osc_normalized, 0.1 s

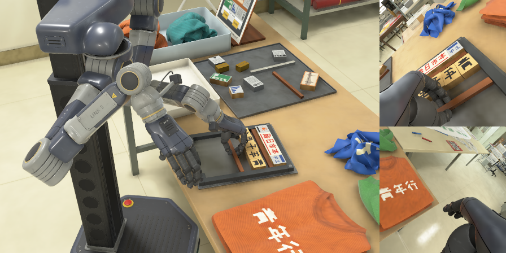R 302 -440 266, 0 0 -100, 82 -57 0, 96, tips 15 -12 123, 21 106 124, 4 106 125, -13 107 122, -28 104 102. L 402 -74 23, 1 -2 -100, -93 -36 0, 7, tips 15 -35 124, 24 -57 126, 6 -57 125, -10 -43 56, -22 -42 51. Base. Camera 497 -1331 1063, -15 79 -60, 99 16 -4

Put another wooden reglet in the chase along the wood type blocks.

[0.000, 0.000, 0.000, 0.000, 0.000, 0.000, -1.00, 0.000, 0.000, 0.000, 0.000, 0.000, 0.000, 0.000, 0.000, 0.000, 0.000, 0.000, 0.000, 0.000, 0.000, 0.000, 0.002, 0.001, -0.004, 0.005, 0.002, 0.001, 1.00, 0.000, 0.000, 0.000, 0.000, 0.000, 0.000, 0.000, 0.000, 0.000, 0.000, 0.000, 0.000, 0.000, 0.000, 0.000, 0.000, 0.000, 0.000]
